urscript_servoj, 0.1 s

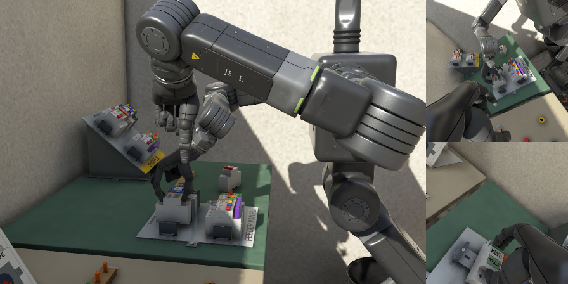R joints 81 -5 -94 94 41 -94 99, 415 145 83, 1 1 -100, 100 1 1, 40, tips 15 19 124, 24 74 125, 6 74 125, -11 42 56, -22 42 51. L joints 109 91 -84 98 129 -99 -63, 314 435 284, 0 -1 -100, -17 99 -1, 33, tips 15 -13 124, 15 -79 125, 7 -43 74, -10 -41 66, -21 -39 60. Torso joints 297. Base. Camera 160 1099 458, 16 -96 -23, -99 -16 1
servoj([1.4132, -0.0813, -1.6381, 1.6489, 0.7207, -1.6323, 1.7263]) # right
rq_move(150) # right
set_thumb([0.015, 0.019, 0.124]) # right
set_index([0.024, 0.074, 0.125]) # right
set_middle([0.006, 0.074, 0.125]) # right
set_ring([-0.011, 0.042, 0.056]) # right
set_little([-0.022, 0.042, 0.051]) # right
servoj([1.8967, 1.5969, -1.4589, 1.7055, 2.2460, -1.7220, -1.1045]) # left
rq_move(167) # left
set_thumb([0.015, -0.013, 0.124]) # left
set_index([0.015, -0.079, 0.125]) # left
set_middle([0.007, -0.043, 0.074]) # left
set_ring([-0.010, -0.041, 0.066]) # left
set_little([-0.021, -0.039, 0.060]) # left
set_torso([0.297])
set_base([0.000, 0.000, 0.0000])

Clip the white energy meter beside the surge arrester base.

servoj([1.3637, -0.0760, -1.6296, 1.6434, 0.6703, -1.6378, 1.7093]) # right
rq_move(188) # right
set_thumb([0.017, 0.038, 0.120]) # right
set_index([0.023, 0.062, 0.123]) # right
set_middle([0.006, 0.064, 0.122]) # right
set_ring([-0.011, 0.043, 0.056]) # right
set_little([-0.021, 0.041, 0.052]) # right
servoj([1.8985, 1.5961, -1.4569, 1.7043, 2.2465, -1.7249, -1.1025]) # left
rq_move(166) # left
set_thumb([0.015, -0.013, 0.125]) # left
set_little([-0.022, -0.040, 0.059]) # left
set_torso([0.296])
set_base([0.000, 0.000, -0.0001])
